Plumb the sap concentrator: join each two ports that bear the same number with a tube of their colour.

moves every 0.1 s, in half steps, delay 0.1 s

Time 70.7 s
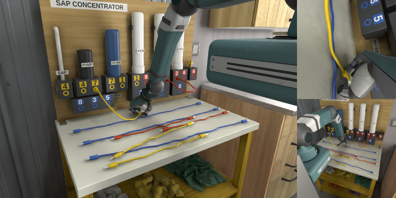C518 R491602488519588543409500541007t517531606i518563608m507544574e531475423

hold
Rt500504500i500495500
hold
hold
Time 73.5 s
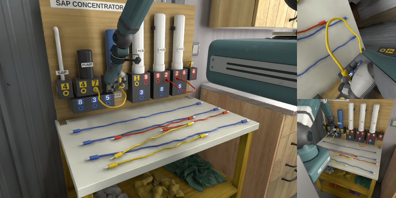C518 R465563470521575562428555458002t518535605i518558608m507545563e521448407

R489516520500492496500t501512494i502488492
R495506509t501511495i502489493
Rt500506498i501493496m500500499
Rt500505498
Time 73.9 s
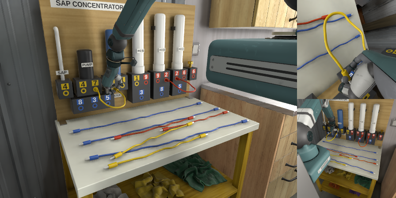C518 R463565473521575563430557456002t518535605i518558607m507545563e520452408

R500500500
hold
R501500502
R496500506
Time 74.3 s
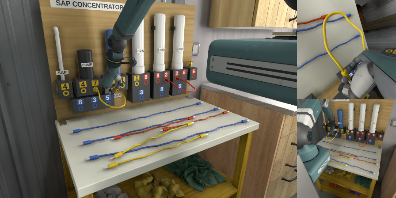C518 R463565473521575563430557456002t518534605i518558607m507545562e520452408

R494502511
R493502514
R493500514
R493500514
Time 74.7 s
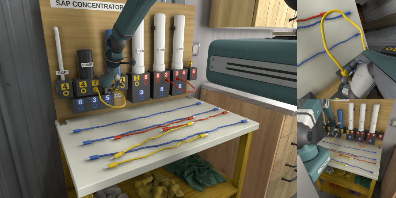C518 R462566476521575563430557456002t518534605i518558607m507545562e519455409

R494500511500502500500
R498498510
hold
R498500501
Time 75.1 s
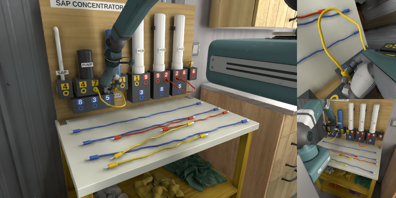C518 R461565478521575563430557457002t518534605i518558607m507545562e519457410

R493502499
R493500503
R496496506
R494494507t500508497i502492495m500500501
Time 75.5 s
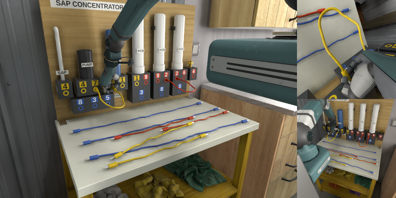C518 R460565478521575563430557457002t519534605i518558607m507545562e519458410

R492492508t500509496i502490494
R495494509t500511495i502489493
R498498510t500512494i503487492
R498502510t500514493i503486491
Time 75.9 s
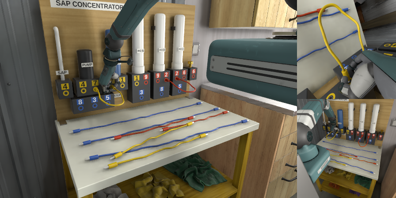C518 R459565479521575563430557456002t519535605i518558607m507545563e519459410

R497502508t500515493i503485491
R496498506
Rt500514493i503485490
hold
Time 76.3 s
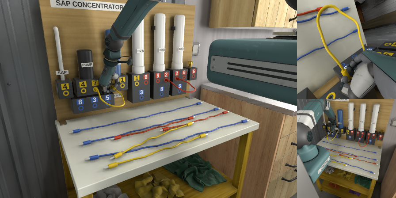C518 R459565479521575563430557457001t519535605i519558607m507545563e519460410

hold
hold
R496498502t500511495i502488493
R497498499500500500500t500504498i501496498
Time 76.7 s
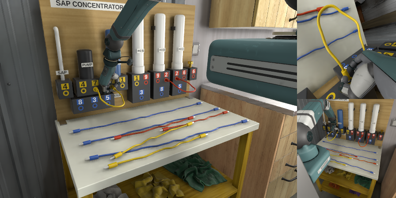C518 R459565479521575563430557457001t519535605i518558607m507545563e519459410

R503498488t500499500i500501500
R510498478500498500500t500497500i500503500
R517500469t500497500
R519500468
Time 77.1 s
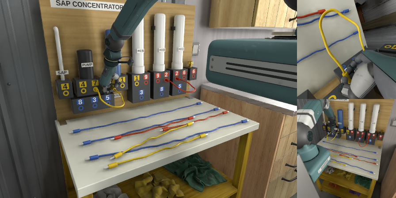C518 R462565475521575563430557456006t519532606i518561608m507545563e519455409

R513500479t500499500i500502500m500500501
Rm500499505
Rt499500500m500500506
Rm500500506
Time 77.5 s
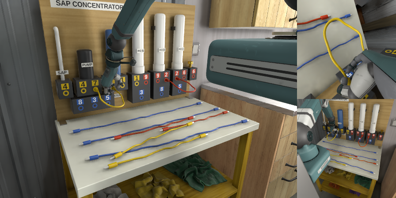C518 R463565473521575563430557456007t518531606i518562608m507544568e519452408

Rt499504501i500495500m499499508
hold
R499500503i500495500
Rt500503500i501495500
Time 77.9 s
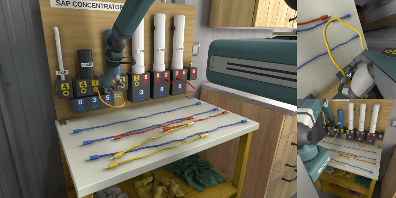C518 R462565473521575563430557456000t518535607i518558608m506543574e519452408

R499500503i501495500m500501500
R499500503i501495500
R498500505t500497500i500495500
R496500506i500495499
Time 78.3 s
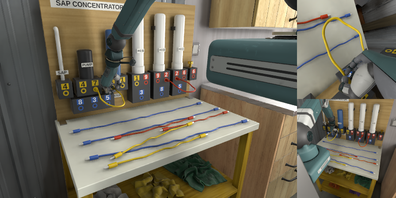C518 R462565473521575563430557456000t518536607i519554608m506544574e519453408

R495500509i501495499
R494498511t499500499i500499499
R492496517t500505498i501497498m500500499
R489496520t500509496i501494495m500500497
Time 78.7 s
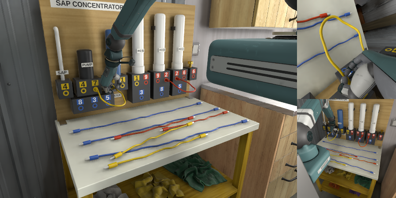C518 R462565475521575563431557456000t519534606i520551607m506544574e519455409

R486496523t500511496i502491495
R485496526t500510496m500500497
R485498526501502502500m500500497
R487494525m500500497
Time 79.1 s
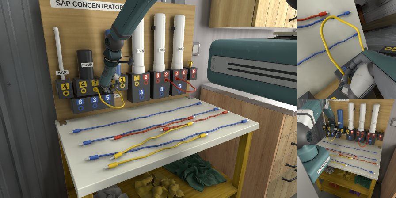C518 R461565476521575563431557456000t519535605i519551606m506544570e519457409

R489496524m500500497
R492498517m500500497
R499500509m500500497
R503500503500500500500
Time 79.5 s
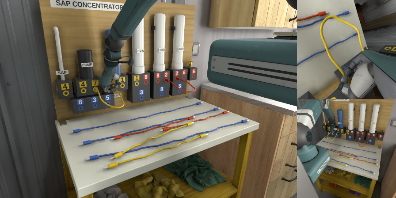C518 R461565476521575563430557456000t519536605i519551607m506544567e519456409

R503500497m500500497
R503500497
R502500499500500500500t500510495m500501498
Ri502490494m500501498
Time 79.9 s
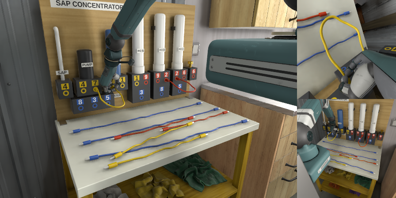C518 R461565475521575563430557456000t519536606i519551608m506544564e519455409

hold
hold
hold
hold
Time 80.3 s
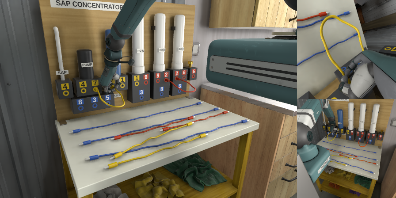C518 R461565475521575563430557456000t519536606i520552608m506545562e519455409

hold
R501498497t500506496i501495496m500499503
R500494494500498500500t499500499i499504499m500498507
R498488490t499495501i498511500m500500508
R498478479499504503500t499494501i498511500m500501507
R499470472498510505500m500500506
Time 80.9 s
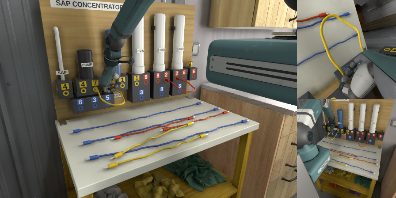C518 R461562473521575563430556456005t518533606i518560607m506544570e519451408

R505468470498520510500t500498500
R511472469495530513500m500500502
R512474467493534514500m500500501
R511476465494532516500
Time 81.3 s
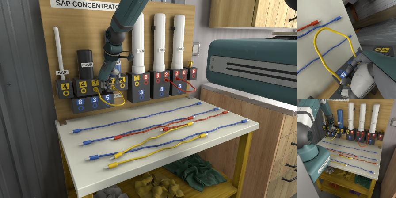C518 R462557467525578557419549467008t518531607i518564608m506544574e521442404

R508480462494532516500
R504484459492532517500
R499490457492532517500
R496494454490532517500
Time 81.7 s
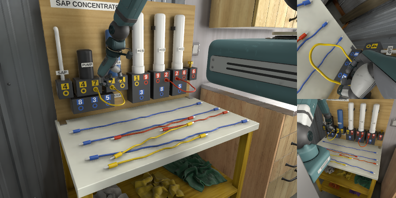C518 R464553457527585545407536488008t518531606i518564608m506543574e523434400

R491496454490530517500
R489500455491530519500
R488502455489530520500
R485506454488528518500
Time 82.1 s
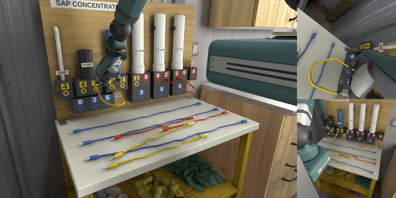C518 R461553447524592532403522508008t518531606i518564608m506543574e523430396

R484510457488528518500
R487516458487528521500
R487520460486528519500
R489524463486528519500
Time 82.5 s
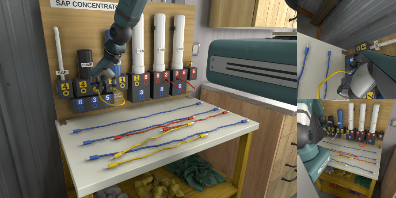C518 R458556437516597519404510527008t518531606i518564608m506543574e521430393

R490530467486528519500
R492534471486528519500
R494538474484528520500
R492538477484528520500
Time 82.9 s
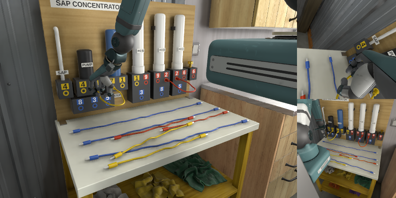C518 R456562431506600508410502544008t518531606i518564608m506543574e518434393

R493540479484528520500
R495540483484528520500
R497540484484526520500
R497540484484526520500
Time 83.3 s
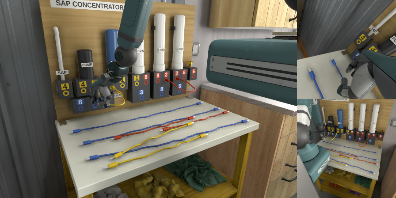C518 R454571427492600496422496562008t518531606i518564608m506543574e514441394

R496540486484526520500
R497542488484526520500
R497542488483526520500
R497542488483526520500
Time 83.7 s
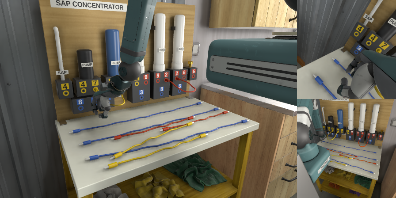C518 R453581423474596486438495579008t518531606i518564608m506543574e510450395

R496542486483524520500
R498540486483524520500
R498536490484520518500
R499530492487516514500
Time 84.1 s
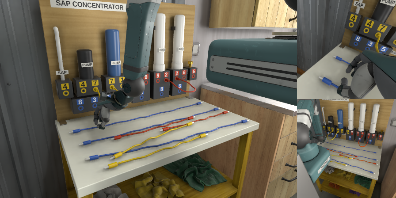C518 R452589420459589481452497588008t518531606i518564608m506543574e508459396

R500520494491512510500
R500512496494508507500
R499506498
hold
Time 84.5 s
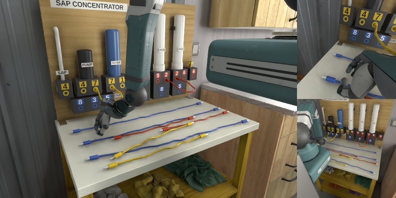C518 R451592419451585479459500591008t518531606i518564608m506543574e507463396

hold
hold
R492508497500498500500
R483516492500496500500
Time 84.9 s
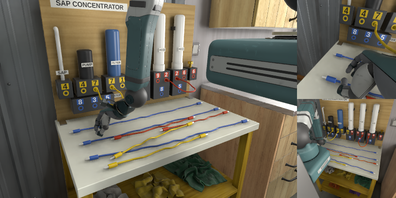C518 R450593419452585478459500591008t518531606i518564608m506543574e506464395

R473526488500496500500
R470530485500494500500
R475532487
R481528491500496500500
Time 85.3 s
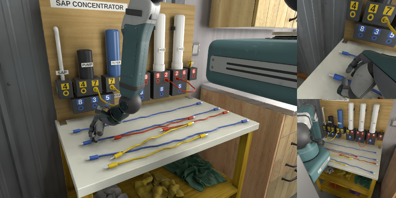C518 R444600415453585476455500589008t518531606i518564608m506543574e504471393

R487522495
R491514495
R497506497
hold
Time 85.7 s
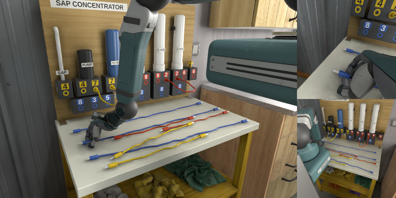C518 R443603415453585476454500589008t518531606i518564608m506543574e504475392

hold
hold
Rt500505500i501495500
R500500500
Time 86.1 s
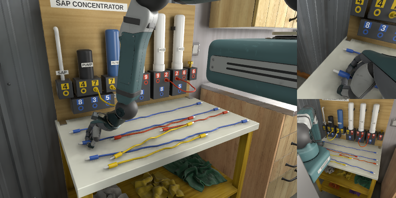C518 R443603415453585476454500589005t518532606i518562608m506543574e504475392

hold
Rt500498500i499500500
Rt500504497i501494497m500500499
R500498500t501511494i502488494m500500497
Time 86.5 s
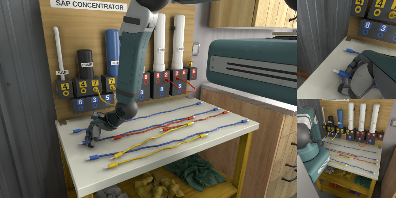C518 R443603415453585476454500589002t518534606i518559607m506543574e504475392

R501488502498502501500t501516491i503484491
R502474504494506500500t502516491m500500497
R502466506487512501500i503485492m500500497
R507464506482518503500m500500497
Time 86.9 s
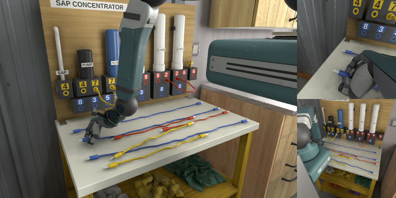C518 R443597415451583474460506592000t518535606i519558607m506544570e504470393

R517468510479524502500i502485491m500500497
R529474512477526503500m500500497
R536484513477528503500
R541494511477528503500m500500497
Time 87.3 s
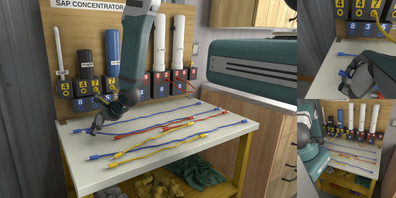C518 R449592418443577471479521595000t518535606i519558607m506544566e506463394

R544502512477530503500
R542504513477530503500
R541506515479530502500m500501498
R537506521479530502500
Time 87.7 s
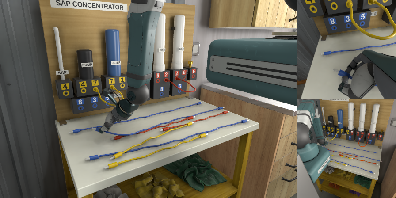C518 R458593421435571472500536593000t518535606i519558607m506544564e508461398

R530506529482530503500
R519506535482530503500
R506504539481530501500
R494502542479530502500
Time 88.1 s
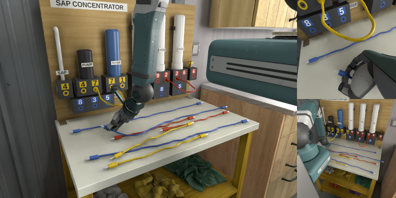C518 R460594427428566477517548586001t518535606i519558607m506545563e511461401

R487500542480530504500
R482500545480530504500
R479498544482530503500
R479496542481530501500
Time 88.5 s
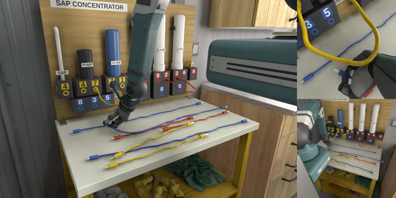C518 R456594436422561485533560572001t518535606i519558607m506545563e512462403

R477494542481532501500
R477490542482532503500
R477488542482532503500
R476486541481532501500
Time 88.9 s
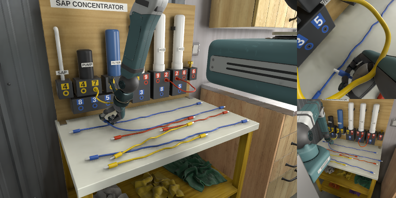C518 R451592445419558496547570554001t518535606i519558607m506545563e513464404

R477484538481532501500
R477482538483530501500
R476480541489522500500
R476480541493514499500
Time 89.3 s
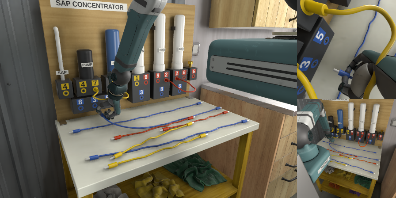C518 R446588454418557507556576534001t518535606i519558607m506545563e513465405

R479484533
R485490521499502498500
R492494512
R497498503500500500500
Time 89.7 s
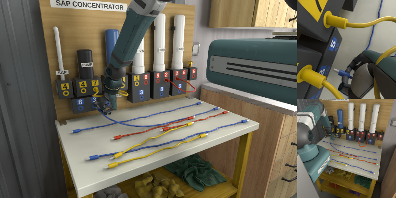C518 R443585460419558508557576531001t518535606i519558607m506545563e514467406

hold
R499500498
hold
hold
R497500499
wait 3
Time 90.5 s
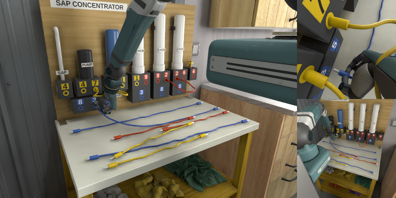C518 R443585460419557508557576531001t518535606i519558607m506545563e514467406

R493500499
R489500500
R487500501
R486500502
R488500503
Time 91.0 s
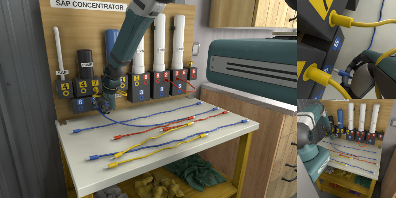C518 R441585460418557508557576531001t518535606i519558607m506545563e513469406

R492500508
R494500511
R494498511
R496496510
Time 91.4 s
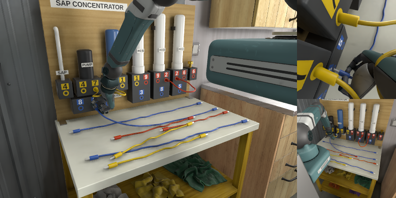C518 R439585462419558508557576531001t518536606i519558607m506545563e513471406

R498494510500502500500
R498496510
R492500508
R490498507
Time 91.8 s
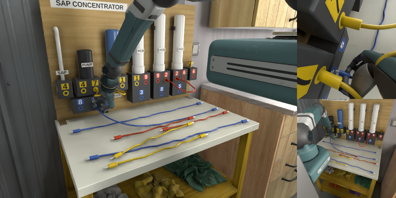C518 R439585463419557509557576530001t518535606i519558607m506545563e513472407

R490498502
R493496503
hold
R495498504
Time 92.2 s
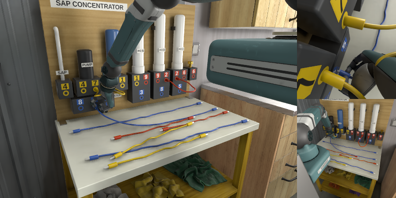C518 R438585463419557509557576530001t518536605i519558607m506545563e513472407

hold
hold
R498500501t501508496i501492496
R501500497t501500500i500499500
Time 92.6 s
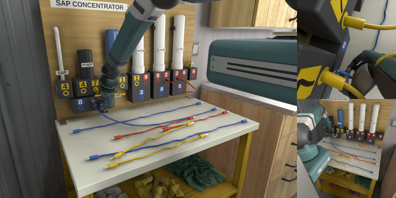C518 R439585463419557509557576530001t518535606i518558608m506545563e513472407

R507500491t500498500i500502500
R511502480500498500500t500496502i500503500
R512502473t499497501
R513498475500498500500t500498500
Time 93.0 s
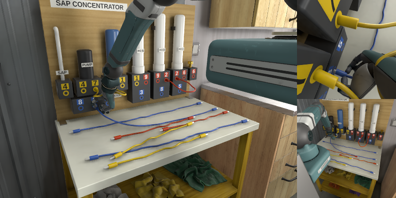C518 R441585460418557508557576531006t518532607i518561608m506545563e513469406

R508500483t500500499i500502500m500499504
Rt500500499m500500506
Rm500500507
Ri499501500m500500506
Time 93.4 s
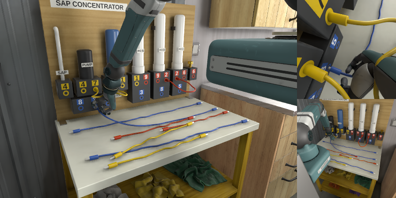C518 R442585458418557508556576531007t518531606i518563608m506544568e513467406

Rt499505500i500495500m500499506
R501500502
R499500503
R499500503i500495500
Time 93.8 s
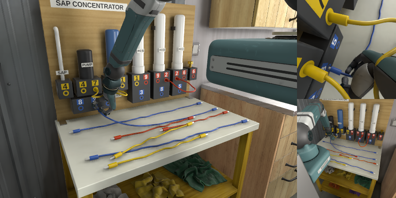C518 R442585459418557508556576531000t517536606i518558608m507543574e513467406

R499500503i500495500
R497500503t501501500i501495500
R495498504t501496500i501495499
R494498507i501495499
